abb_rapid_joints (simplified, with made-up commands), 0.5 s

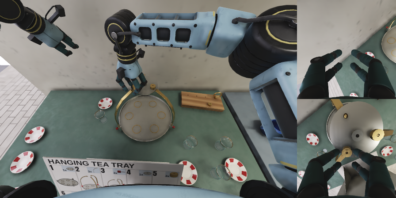R joints 113 2 -101 78 -65 86 13, 444 67 301, 1 0 -100, -50 -87 0, 30, tips 18 -23 131, 19 23 131, -19 21 130, -19 -21 130. L joints 103 67 -79 103 77 -79 81, 579 327 409, 64 0 -77, -54 -71 -45, 21, tips 19 18 131, 19 -18 131, -19 -18 131, -19 18 131. Torso joints 680. Base. Head 0 52. Camera 129 2 633, 61 0 -79, 0 -100 0
T_ROB_R: MoveAbsJ [113.4,1.7,-101.0,77.6,-65.4,85.8,12.7], v10, fine, tool0;
T_ROB_R: g_MoveTo 30.3;
T_ROB_R: Set_thumb [18.4,-23.2,130.8];
T_ROB_R: Set_index [18.6,23.3,130.8];
T_ROB_R: Set_middle [-18.6,21.0,130.1];
T_ROB_R: Set_ring [-18.6,-21.1,130.0];
T_ROB_L: MoveAbsJ [103.3,67.3,-79.0,103.1,76.9,-79.1,81.0], v10, fine, tool0;
T_ROB_L: g_MoveTo 20.5;
T_ROB_L: Set_thumb [19.1,18.5,131.0];
T_ROB_L: Set_index [18.6,-18.2,131.2];
T_ROB_L: Set_middle [-18.6,-18.3,130.6];
T_ROB_L: Set_ring [-18.6,17.6,130.8];
Set_torso [680.3];
Set_base [0.0,0.0,0.0];
Set_head [0.0,52.1];

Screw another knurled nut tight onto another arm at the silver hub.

T_ROB_R: MoveAbsJ [111.8,4.6,-98.6,80.8,-68.0,87.1,-18.9], v30, fine, tool0;
T_ROB_R: g_MoveTo 30.2;
T_ROB_R: Set_thumb [18.4,-23.5,130.7];
T_ROB_R: Set_index [18.6,22.8,130.8];
T_ROB_R: Set_middle [-18.6,22.7,130.5];
T_ROB_R: Set_ring [-18.6,-22.5,130.9];
T_ROB_L: MoveAbsJ [103.4,67.3,-79.0,103.1,76.9,-79.1,81.0], v10, fine, tool0;
T_ROB_L: g_MoveTo 20.7;
T_ROB_L: Set_thumb [19.1,18.6,131.1];
T_ROB_L: Set_index [18.6,-18.9,131.3];
T_ROB_L: Set_middle [-18.6,-18.9,130.6];
T_ROB_L: Set_ring [-18.6,17.6,130.9];
Set_base [0.0,-0.1,0.0];
